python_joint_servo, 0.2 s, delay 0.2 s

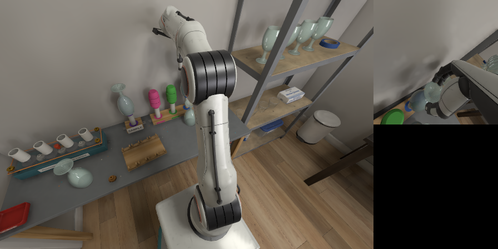R joints 12 24 72 -51 72 38, 728 -226 335, 0 -1 -100, 50 -87 1, 68, tips 21 22 177, 34 111 178, 8 112 178, -14 60 80, -31 59 73. Torso joints 460. Base. Camera 12 122 763, 58 -28 -76, -44 -90 0
arm.servo_j([0.201, 0.420, 1.251, -0.897, 1.259, 0.671])
arm.gripper.move(0.068)
arm.move_thumb(0.021, 0.022, 0.177)
arm.move_index(0.034, 0.111, 0.178)
arm.move_middle(0.008, 0.112, 0.178)
arm.move_ring(-0.014, 0.060, 0.080)
arm.move_little(-0.031, 0.059, 0.073)
torso.move(0.460)
base.move(0.000, 0.000, 0.000)

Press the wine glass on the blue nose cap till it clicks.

arm.servo_j([0.201, 0.418, 1.280, -0.896, 1.229, 0.698])
arm.gripper.move(0.053)
arm.move_thumb(0.022, 0.034, 0.176)
arm.move_index(0.033, 0.105, 0.178)
arm.move_middle(0.008, 0.106, 0.177)
arm.move_ring(-0.014, 0.060, 0.079)
arm.move_little(-0.031, 0.059, 0.072)
